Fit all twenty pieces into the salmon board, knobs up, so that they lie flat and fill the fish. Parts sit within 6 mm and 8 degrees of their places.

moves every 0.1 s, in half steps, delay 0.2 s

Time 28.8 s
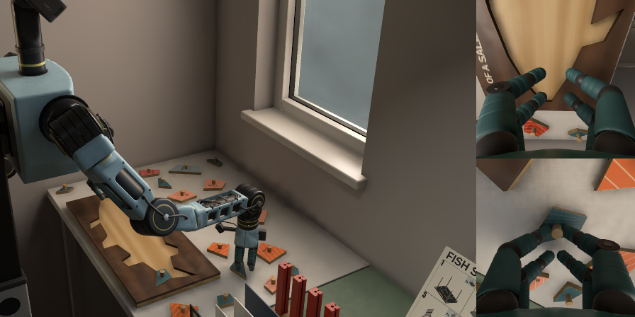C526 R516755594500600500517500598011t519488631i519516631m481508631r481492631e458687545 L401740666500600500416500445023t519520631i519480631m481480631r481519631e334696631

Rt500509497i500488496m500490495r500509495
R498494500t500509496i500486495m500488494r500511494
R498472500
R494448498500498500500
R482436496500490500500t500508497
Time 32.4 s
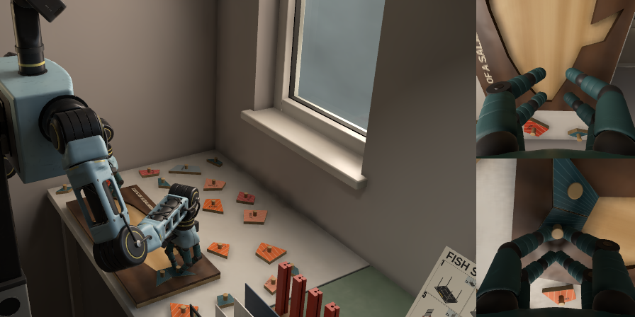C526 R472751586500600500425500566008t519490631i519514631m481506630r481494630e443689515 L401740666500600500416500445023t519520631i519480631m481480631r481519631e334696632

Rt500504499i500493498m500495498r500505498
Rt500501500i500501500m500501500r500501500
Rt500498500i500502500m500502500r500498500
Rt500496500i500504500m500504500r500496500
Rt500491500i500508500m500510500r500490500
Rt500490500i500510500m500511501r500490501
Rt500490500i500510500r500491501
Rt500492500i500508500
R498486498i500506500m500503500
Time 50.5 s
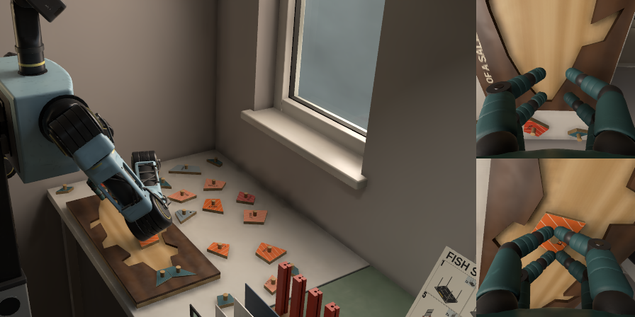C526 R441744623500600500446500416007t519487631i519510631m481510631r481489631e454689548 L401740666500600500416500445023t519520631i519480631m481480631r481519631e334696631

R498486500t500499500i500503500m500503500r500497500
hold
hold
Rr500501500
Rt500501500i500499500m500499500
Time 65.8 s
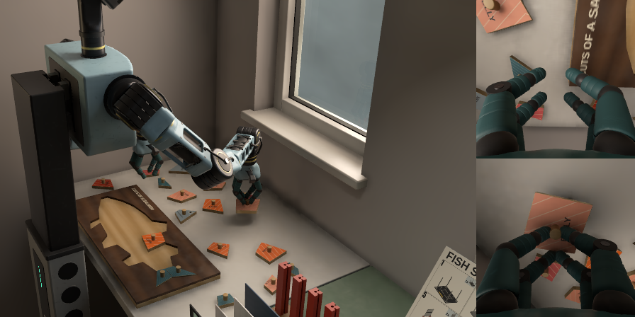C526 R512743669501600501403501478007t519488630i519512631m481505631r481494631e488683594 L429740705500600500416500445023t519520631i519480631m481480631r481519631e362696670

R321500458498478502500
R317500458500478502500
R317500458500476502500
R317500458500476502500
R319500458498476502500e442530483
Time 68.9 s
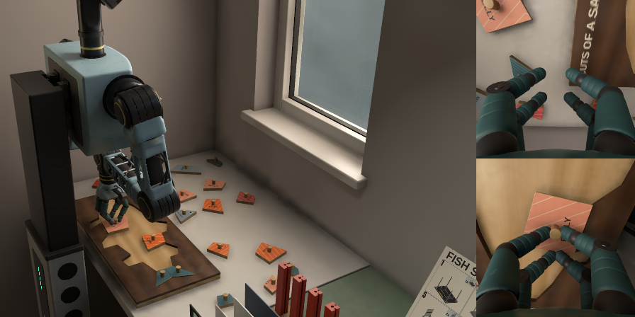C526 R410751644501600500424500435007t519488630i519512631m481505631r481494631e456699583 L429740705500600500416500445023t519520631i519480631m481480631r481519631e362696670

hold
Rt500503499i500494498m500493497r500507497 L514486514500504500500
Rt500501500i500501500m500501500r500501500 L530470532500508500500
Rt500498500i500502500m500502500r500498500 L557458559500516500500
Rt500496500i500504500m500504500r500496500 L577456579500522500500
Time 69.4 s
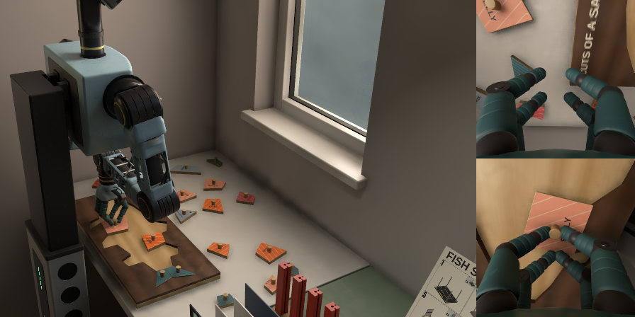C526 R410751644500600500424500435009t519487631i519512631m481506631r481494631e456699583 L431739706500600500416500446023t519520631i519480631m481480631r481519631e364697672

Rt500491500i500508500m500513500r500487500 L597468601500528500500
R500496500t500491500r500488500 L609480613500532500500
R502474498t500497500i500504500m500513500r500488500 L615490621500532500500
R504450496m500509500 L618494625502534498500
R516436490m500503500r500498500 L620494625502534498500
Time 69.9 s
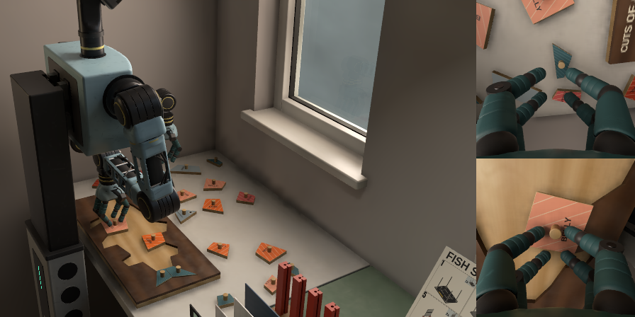C526 R410750644500600500424500435026t519478631i519520631m481518631r481482631e456699583 L449734725499600499407499463023t519520631i519480631m481480631r481519631e384698691

R534436480m500499500 L620494625502534498500
R558440465 L613494617502532498500
R583442453 L603496607502530498500
R591450449 L587496587502524496500
R570466459498500500500 L569496569504520496500
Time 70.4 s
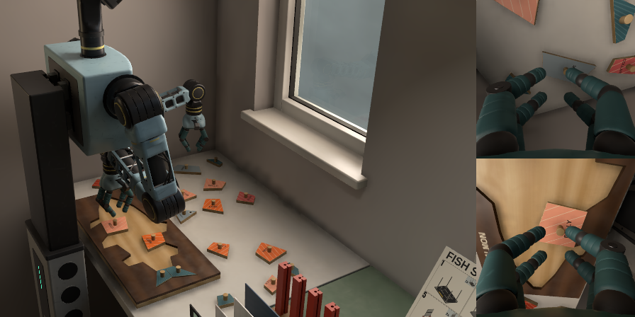C526 R417738640500600501424500435024t519480631i519520631m481520631r481480631e462698579 L471733750498600498401498484023t519520631i519480631m481480631r481520631e407686710

R538482476 L543496543
hold
hold
hold
hold
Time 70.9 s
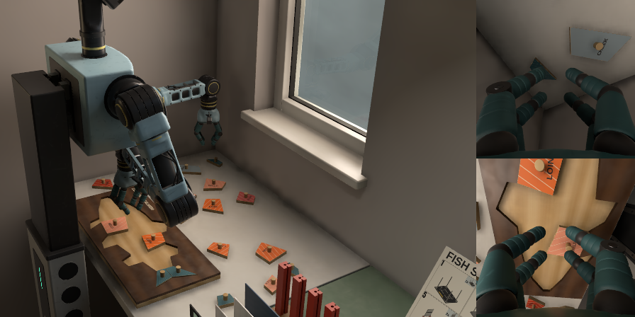C526 R426734635500600500424500435024t519480631i519520631m481520631r481480631e468696574 L480733759500600500400500493023t519520631i519480631m481480631r481520631e417676716

hold
R518516490e508494478
R538532480502500500500e522486460
R568542465e541474435
R591542453
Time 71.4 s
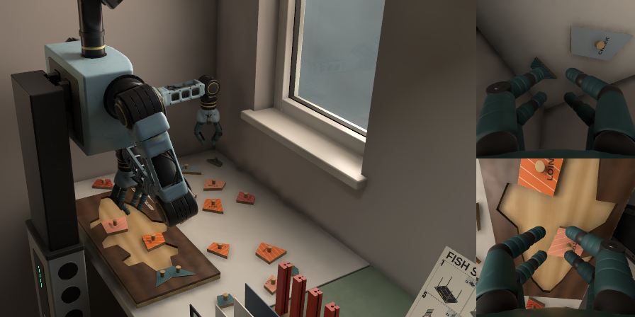C526 R428736635500600500424500435024t519480631i519520631m481520631r481480631e469695572 L480733759500600500400500493023t519520631i519480631m481480631r481520631e417676716

R617528441
R633512434
R641488430
R643468428
R645454428
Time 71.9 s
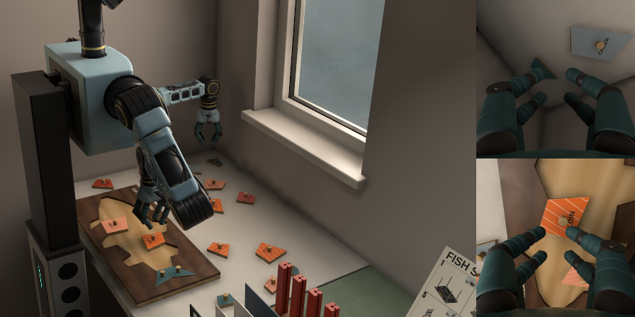C526 R450741624499600500424500435024t519480631i519520631m481520631r481480631e482684554 L481733759500600500400500493023t519520631i519480631m481480631r481520631e417676716

R643450428
R635456432
R623464439
R603476449
R584486459
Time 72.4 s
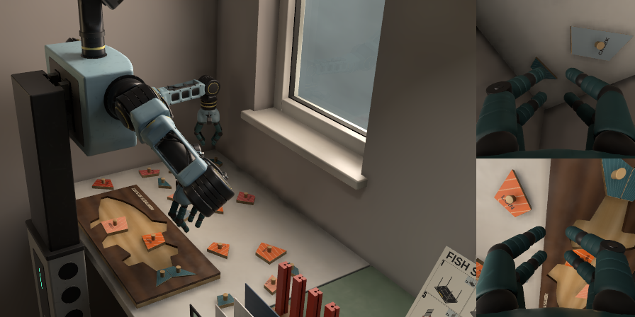C526 R478733611500600501424500435024t519480631i519520631m481520631r481480631e491661537 L481733759500600500400500493023t519520631i519480631m481480631r481520631e417676716

R560494469
R540498480
hold
hold
hold
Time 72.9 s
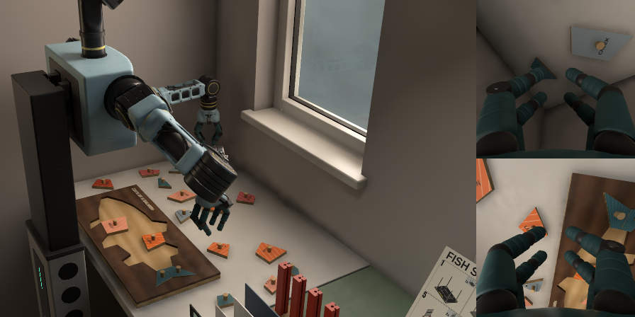C526 R490731605500600501424500435024t519480631i519520631m481520631r481480631e491651532 L481733759500600500400500493023t519520631i519480631m481480631r481520631e417676716

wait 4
R496500500
hold
hold
hold
L502500502
L504500506
L506500506
L506498506
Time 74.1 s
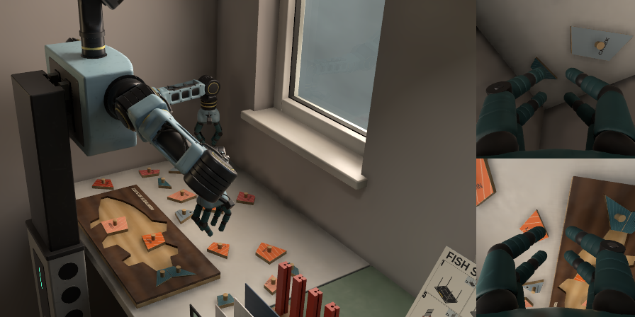C526 R490731605500600500424500435024t519480631i519520631m481520631r481480631e491651532 L481733759500600500400500493023t519520631i519480631m481480631r481520631e417675716

hold
L500498502
hold
hold
hold
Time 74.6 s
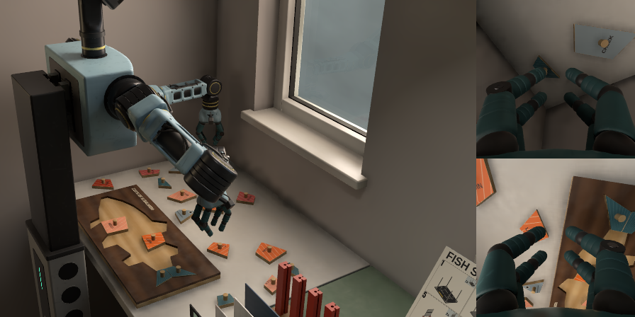C526 R490731605500600500424500435024t519480631i519520631m481520631r481480631e491651532 L482733760500600500400500493023t519520631i519480631m481480631r481520631e419674717

hold
hold
L496500500
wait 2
R498504500 L496502500
R498516500e500522502 L498516500e504514500
R498536500e500540502 L498534500e504532500
R498550500e500556502 L498552500e504548500
R498556500e500560502 L498556500e504554500
R498548500e500552500 L498548500e502550500
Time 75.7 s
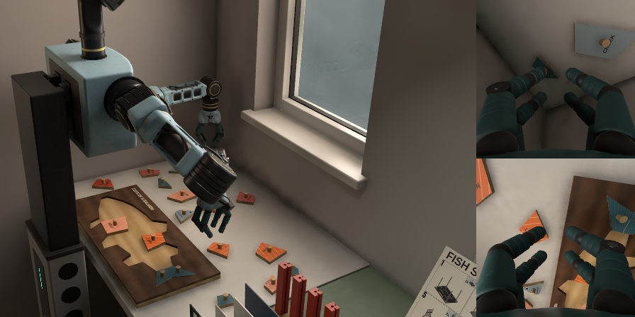C526 R490735605500600500424500435024t519480631i519520631m481520631r481480631e491656532 L482737760500600500400500493023t519520631i519480631m481480631r481520631e419678716

R498532500 L498530498e502534500
hold
hold
L496500500
hold
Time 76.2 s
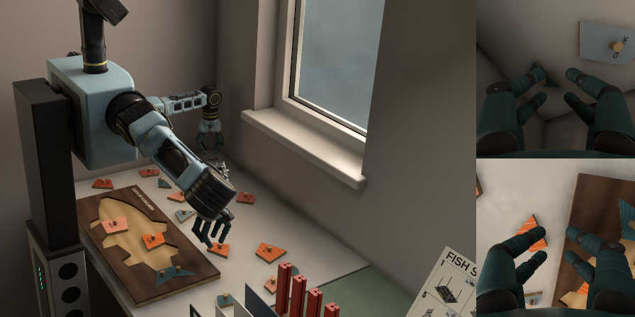C526 R490742605500600500424500435024t519480631i519520631m481520631r481480631e491662532 L482744760500600500400500493023t519520631i519480631m481480631r481520631e419685716

hold
L490510510
L484518518
L480522522
L482518522
L486512514
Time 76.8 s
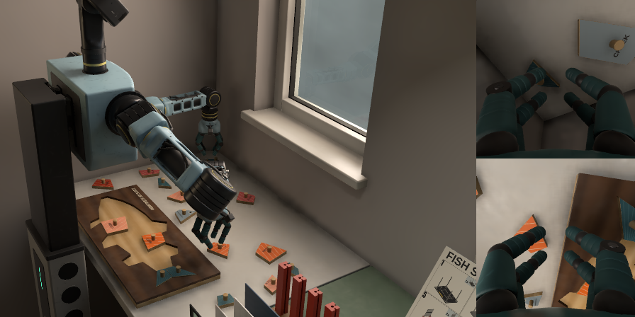C526 R490742605500600500424500435024t519480631i519520631m481520631r481480631e491662532 L481746762500600500400500493023t519520631i519480631m481480631r481520631e419684717

R498498498
hold
hold
hold
L504498502512500500500
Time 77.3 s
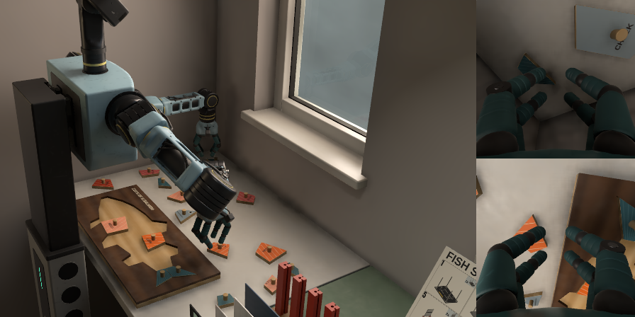C526 R490742605500600500424500435024t519480631i519520631m481520631r481480631e491662532 L479748764500600500400500493023t519520631i519480631m481480631r481520631e418684718

L510496504524500502500
L520496506538500502500
L528494508544500501500
L534496512542500501500
L538498516536500502500
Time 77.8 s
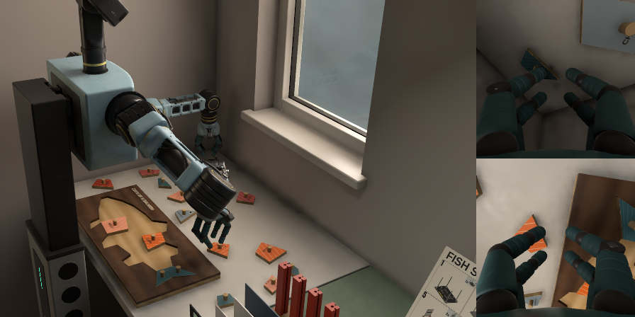C526 R490742605500600500424500435024t519480631i519520631m481520631r481480631e491662532 L482748766499599516400500493023t519520631i519480631m481480631r481520631e418686716

L532500516524500502500
L522504512
L510514506
L502524502
L498530500
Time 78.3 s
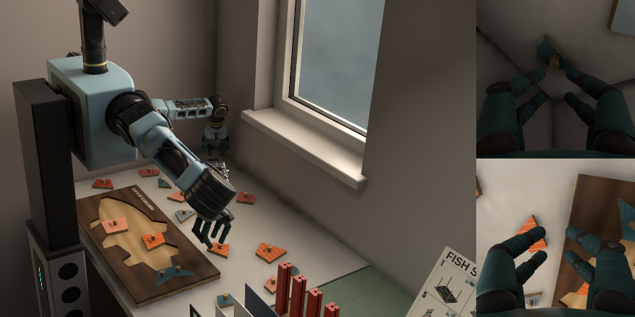C526 R491742605500600500424500435024t519480631i519520631m481520631r481480631e491662532 L488748769497595532400500492023t519520631i519480631m481480631r481520631e423683714

L498530498
hold
hold
hold
Lt500495500i500505500m500505500r500495500
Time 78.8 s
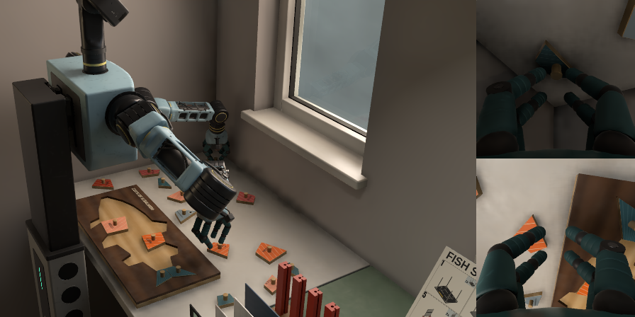C526 R491742605500600500424500435024t519480631i519520631m481520631r481480631e491662532 L488753769497595532400500493023t519520631i519480631m481480631r481520631e425681714

hold
L496500500t500495500i500505500m500505500r500495500
Lt500495500i500505500m500505500r500495500
Lt500495500i500505500m500505500r500495500
Lt500495500i500505500m500505500r500495500
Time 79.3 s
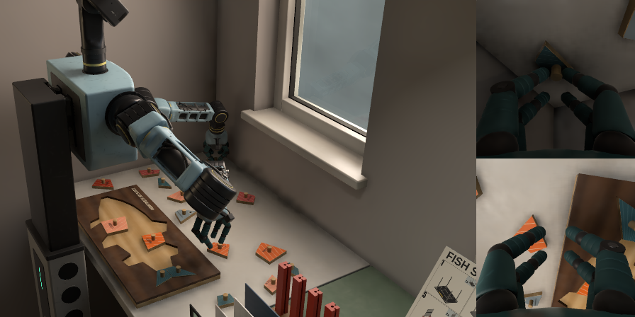C526 R490742605500600500424500435024t519480631i519520631m481520631r481480631e491662532 L488753769497595532400500493013t519514631i519486631m481486631r481514631e425681714

Lt500500499i500500499m500505500r500495500
Lt500500499i500500499m500505500r500495500
Lm500505500r500495500
Li500501500m500501500r500499500
Lt500496499i500506498m500504498r500496498
